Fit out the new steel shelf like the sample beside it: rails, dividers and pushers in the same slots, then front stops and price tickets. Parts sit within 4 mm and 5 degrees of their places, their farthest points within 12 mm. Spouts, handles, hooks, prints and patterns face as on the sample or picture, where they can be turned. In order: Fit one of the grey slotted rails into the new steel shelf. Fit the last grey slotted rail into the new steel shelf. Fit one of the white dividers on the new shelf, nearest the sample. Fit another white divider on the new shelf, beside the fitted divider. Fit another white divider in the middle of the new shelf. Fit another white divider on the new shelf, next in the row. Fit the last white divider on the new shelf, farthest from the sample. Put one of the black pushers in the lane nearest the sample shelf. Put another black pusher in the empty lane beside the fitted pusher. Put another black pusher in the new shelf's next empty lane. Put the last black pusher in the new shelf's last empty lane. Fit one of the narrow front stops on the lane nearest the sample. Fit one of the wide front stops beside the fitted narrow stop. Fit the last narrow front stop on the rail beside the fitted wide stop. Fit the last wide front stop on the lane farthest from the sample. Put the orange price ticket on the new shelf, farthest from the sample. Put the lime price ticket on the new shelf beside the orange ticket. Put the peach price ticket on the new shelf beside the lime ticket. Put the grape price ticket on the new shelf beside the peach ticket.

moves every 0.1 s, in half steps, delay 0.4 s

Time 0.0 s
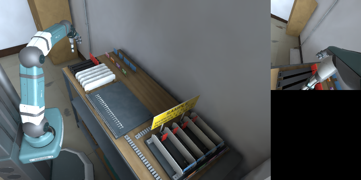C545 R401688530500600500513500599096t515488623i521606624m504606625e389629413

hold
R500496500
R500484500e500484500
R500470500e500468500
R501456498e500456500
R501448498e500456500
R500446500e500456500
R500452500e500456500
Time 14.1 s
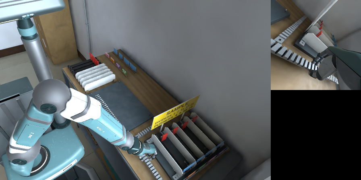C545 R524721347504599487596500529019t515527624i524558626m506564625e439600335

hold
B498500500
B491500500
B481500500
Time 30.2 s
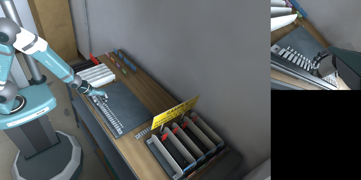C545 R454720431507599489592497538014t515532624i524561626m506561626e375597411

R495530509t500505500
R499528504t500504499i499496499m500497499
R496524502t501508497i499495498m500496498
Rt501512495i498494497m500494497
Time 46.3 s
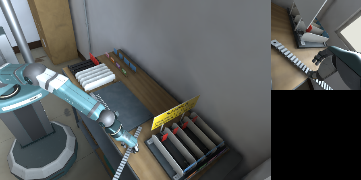C545 R502720357500600499593500462030t515525624i524569625m507569626e397639398

R499532502
hold
hold
hold
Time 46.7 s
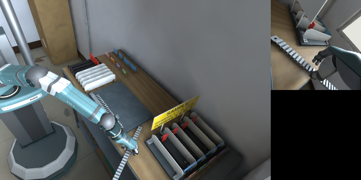C545 R502728358500600499593500462030t515525624i524569625m507569626e398643397

hold
R501502498t500504500i500495500m500495500
R500504497
Rt500504500i500495500m500494500
Rt500504500i499494500m500494500
Rt500504500i499493500m500494500
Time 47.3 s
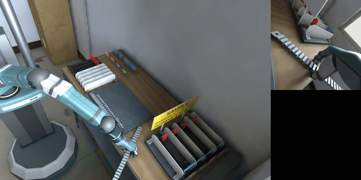C545 R502732358500600499593500462029t515525624i524569625m507569625e399645397

Rt500499500i499492499m500500499
Ri500491499
Rt500504499i500497499m500497499
Rt501510498i499496498m499494499
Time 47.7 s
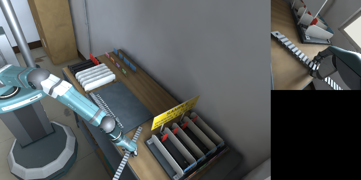C545 R502732357500600499593499462021t515528624i524565626m507562626e399645397

Rt501514497i498494498m499493498
Rt501514497
Ri499494498m500493498
Rt502512497
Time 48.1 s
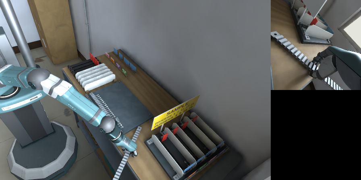C545 R502732357500600499593499462019t515527624i525561626m507561625e399645397

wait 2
R500480500
R500456503
R496440515501500498500
R492446529503500500500
R490458541503500500500
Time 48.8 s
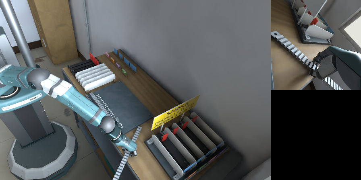C545 R502732357500600499593500462017t515529625i524561626m507561626e399645397

R488474544503498500500
R492488529
R497496513
hold
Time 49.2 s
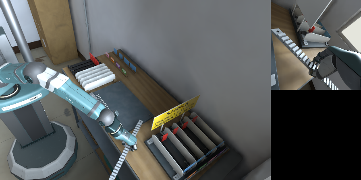C545 R501721361500600500593500462017t516529625i524561626m507560626e397638399

hold
hold
R491496526500496500500t500512497m499493497
R485494557500492500500
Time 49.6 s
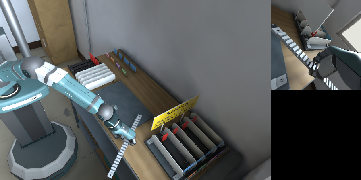C545 R500719367500600501593500463017t516529625i524561626m507560626e395633402

R477490582499486502500
R473490597499484502500
R471490605499482502500
R472490611499480502500
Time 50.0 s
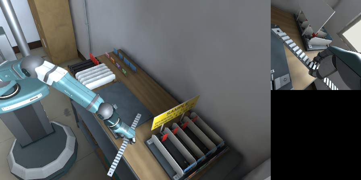C545 R499719370500600501594500465017t515529625i524561626m506560626e394632403

R472490611499480502500
R472490611499480502500
R472488611499478502500
R470490613499478502500i499495499m500492496
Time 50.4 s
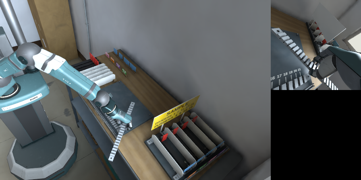C545 R494717390500600500597500476017t515529625i524561626m506560626e390623411

R470490613499478502500
R470490613499478502500
R470490613500478500500
R470490613500478500500
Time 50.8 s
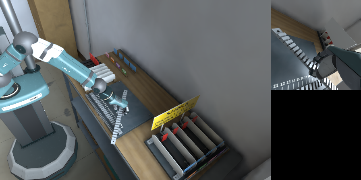C545 R487715415499600498600501493017t515529625i524561626m506560626e384614422

R470490613499478502500
R470492613499476502500
R469494614499476502500
R469494614498476499500
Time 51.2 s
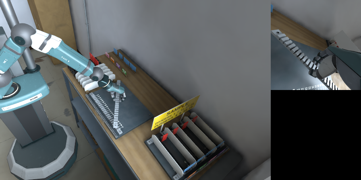C545 R482713435500600497600501507017t515528625i524561626m507560626e381611428

R469496614498476499500
R469500614500476500500
R469500614499476502500
R470500613499476502500
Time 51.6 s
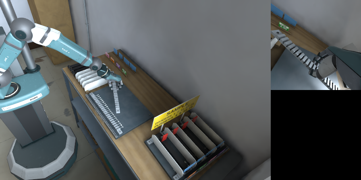C545 R475711461500600495597501526017t515528625i524561626m507560626e377608438

R468498613500478500500
R468498613500478500500
R469500608498478499500
R471500603498478499500t499512496
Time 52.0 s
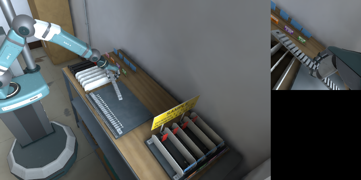C545 R470712481501600494591502540017t515528625i524561626m507560626e376609444

R476498586498482499500
R480498566500488500500
R487500538501494498500
hold
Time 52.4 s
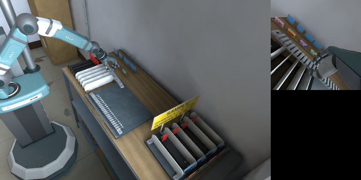C545 R463712506502600493583502556017t515528625i524561626m507560625e375611455

R497498503500500500500
hold
R500498500500500500500
hold
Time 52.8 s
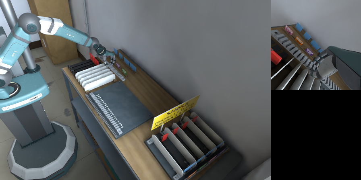C545 R461712515503600493579502561017t514528624i524561626m507560625e375613458

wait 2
B503500500
B510500500
B522500499
B534500499
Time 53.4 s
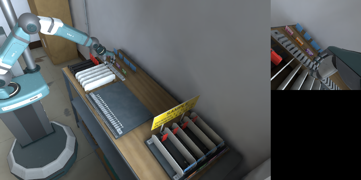C545 R461711515503600493579502561017t514528624i524561626m507560625e374613458

B545500498
Rt501512497i500496499m499492496 B553500498
B560500498
B565500498
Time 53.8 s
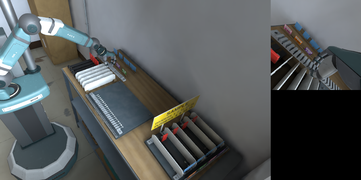C545 R463711512503600493579502561017t514528624i524561626m507560625e377613455

B568500498
B569500498
B568500498
B564500498
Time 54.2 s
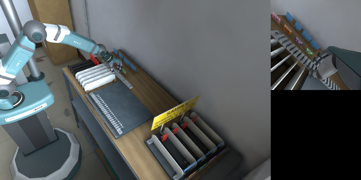C545 R476711494503600493579502561017t515528624i524561626m506560625e390613438

B558500498
B550500498
B541500498
B531500499
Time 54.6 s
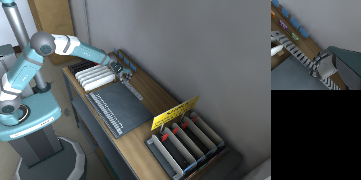C545 R494711470503600493580502560017t515528624i524561626m506560625e407613414

B519500499
hold
hold
hold
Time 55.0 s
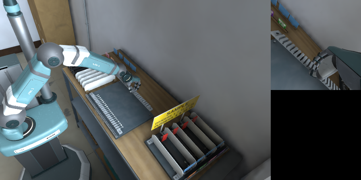C545 R508711451503600493580502560017t515528624i524561626m506560625e421613394

hold
hold
hold
hold
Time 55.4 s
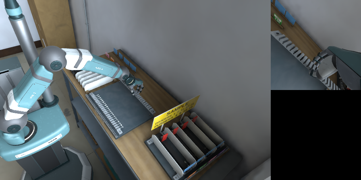C545 R510711448503600493580502560017t515528624i524561626m506560625e422613393

hold
hold
hold
R489502517504500498500
